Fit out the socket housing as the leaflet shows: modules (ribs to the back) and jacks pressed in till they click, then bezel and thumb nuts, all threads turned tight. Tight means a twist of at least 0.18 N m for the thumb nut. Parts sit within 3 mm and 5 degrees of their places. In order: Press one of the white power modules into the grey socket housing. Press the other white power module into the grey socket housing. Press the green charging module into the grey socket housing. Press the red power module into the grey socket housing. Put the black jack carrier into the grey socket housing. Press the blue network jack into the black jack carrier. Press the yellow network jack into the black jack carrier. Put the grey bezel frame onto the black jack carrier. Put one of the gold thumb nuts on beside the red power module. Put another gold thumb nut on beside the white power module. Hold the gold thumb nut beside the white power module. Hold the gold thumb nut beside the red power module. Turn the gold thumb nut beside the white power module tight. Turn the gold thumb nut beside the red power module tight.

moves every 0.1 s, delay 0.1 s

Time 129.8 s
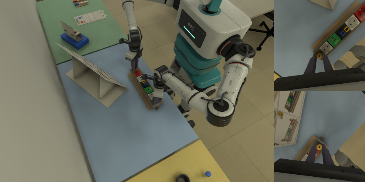C557 R499718436500600500561500579023e489628506 L533718372500600500525500597024e577632315

R502500497499555500500 L500500499500555501500
R501500497499555500500 L499500499500554500500
R501500497499555500500 L499500499500554500500e498496501
R501500497499555500500 L499500499500555501500
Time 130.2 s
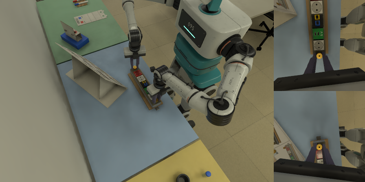C557 R499718436500600500600500509023e489628506 L533718372501600500589500546024e577631315

R501500497499555500500 L499500499500555501500
R500500497499555500500 L499500499500554500500e499496501
R500500497499555500500e500503502 L499500499500554500500
R500500497499555500500 L499500499500555501500
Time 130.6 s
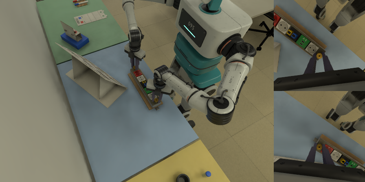C557 R499718436500600500573500432023e489630507 L533718372500600500594500466024e576629315

R500500497499555500500 L499500499500555501500
R499500498499555500500e499502500 L499500499500554500500
R499500498500555500500 L499500499500554501500
R499500498500556500500 L499500499500555501500e499496502
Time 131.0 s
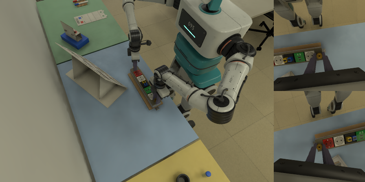C557 R499718435500600500500500400023e489631507 L533718372500600500538500407024e576627315

R499500499500555500500e500503500 L499500499500554500500
R499500499500548500500 L499500500500547500500
R500500499500538500500 L499500500500538501500
R500500499500523500500 L499500500500523501500
